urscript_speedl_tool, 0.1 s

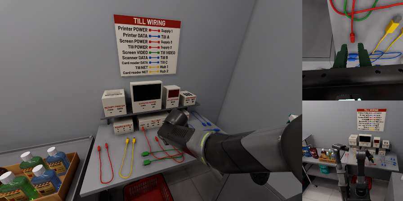R 205 442 403, 44 87 23, -45 0 89, 22. Base. Head 60 24. Camera 1426, 0 41 91, 100 0 0

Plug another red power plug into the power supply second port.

speedl(in_tool([0.002, 0.003, 0.013, 0.05, -0.01, 0.07]), a=5)
rq_move(205)
set_base([0.000, 0.000, 0.00])
set_head([0.00, 0.00])
